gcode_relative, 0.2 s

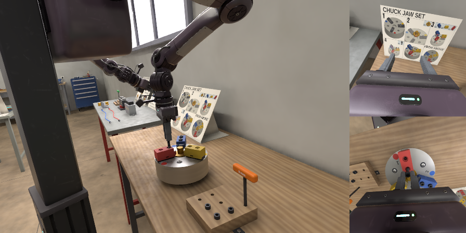R 281 -17 951, 0 0 -100, 43 90 0, 13. L 540 374 1060, 81 -15 -57, -18 -98 0, 70. Base. Camera -198 -628 1232, 63 73 -26, 74 -67 -10

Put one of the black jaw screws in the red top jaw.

T1 G91 G1 X-0.4 Y0.4 Z-14.8 A0.0 B0.0 C0.0 S0.0
